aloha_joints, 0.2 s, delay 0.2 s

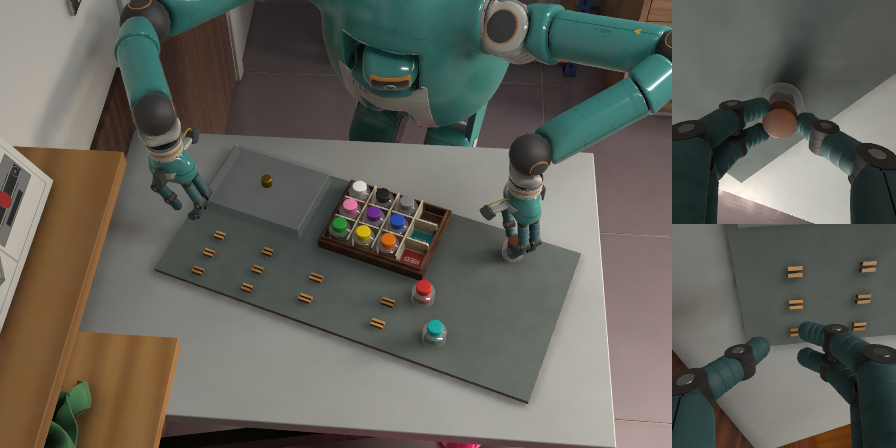R joints 104 55 -61 76 93 -98 -48, 596 -179 145, -1 8 -100, -5 100 8, 21, tips 0 -20 145, 12 19 146, -12 18 146. L joints 71 112 -60 134 -84 68 -87, 339 370 57, 0 0 -100, -66 -75 0, 19, tips 0 17 145, 12 -19 146, -12 -19 147. Torso joints 407. Base. Camera 1479 630 1577, -53 -30 -79, -45 89 -3
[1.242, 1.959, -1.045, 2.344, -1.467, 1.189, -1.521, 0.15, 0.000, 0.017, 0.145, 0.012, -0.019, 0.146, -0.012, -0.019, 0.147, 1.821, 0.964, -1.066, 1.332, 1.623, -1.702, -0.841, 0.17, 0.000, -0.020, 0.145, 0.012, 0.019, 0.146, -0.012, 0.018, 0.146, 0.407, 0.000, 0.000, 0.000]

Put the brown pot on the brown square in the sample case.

[1.320, 1.992, -0.949, 2.347, -1.334, 1.310, -1.530, 0.03, 0.000, 0.010, 0.142, 0.012, -0.014, 0.144, -0.012, -0.012, 0.145, 1.821, 0.963, -1.066, 1.332, 1.623, -1.702, -0.841, 0.17, 0.000, -0.021, 0.145, 0.012, 0.019, 0.146, -0.012, 0.019, 0.146, 0.407, 0.000, 0.000, 0.000]
